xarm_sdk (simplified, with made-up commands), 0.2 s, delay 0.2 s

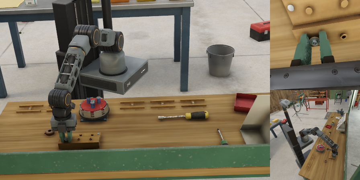R 176 -580 847, 0 0 -100, 89 46 0, 19. Base. Camera 1025 -1490 1740, -43 76 -49, 88 47 -4
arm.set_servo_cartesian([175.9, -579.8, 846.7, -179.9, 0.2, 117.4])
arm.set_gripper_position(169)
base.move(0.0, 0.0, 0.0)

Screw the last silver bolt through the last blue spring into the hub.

arm.set_servo_cartesian([173.0, -567.4, 897.4, -179.9, 0.2, 117.4])
arm.set_gripper_position(0)
